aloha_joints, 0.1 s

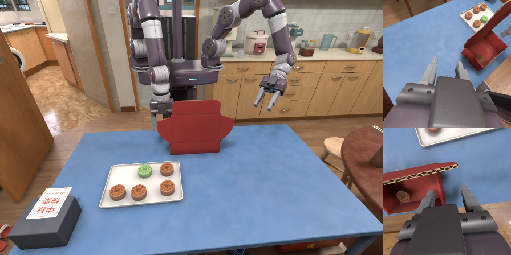R joints -17 28 27 104 -4 15 20, 421 -81 108, 10 1 -99, 1 -100 -1, 66. L joints 44 29 19 105 -111 -53 34, 448 332 210, 53 -52 -67, -71 -71 -1, 46. Torso joints 774. Base. Camera 1124 -35 566, -83 9 -55, 10 100 1
[0.766, 0.507, 0.336, 1.832, -1.930, -0.918, 0.586, 0.49, -0.299, 0.482, 0.478, 1.818, -0.070, 0.264, 0.357, 0.71, 0.774, 0.000, 0.000, 0.000]

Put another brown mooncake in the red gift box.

[0.766, 0.508, 0.335, 1.832, -1.930, -0.918, 0.586, 0.49, -0.146, 0.504, 0.468, 1.799, -0.044, 0.268, 0.181, 0.71, 0.774, 0.000, 0.000, 0.000]
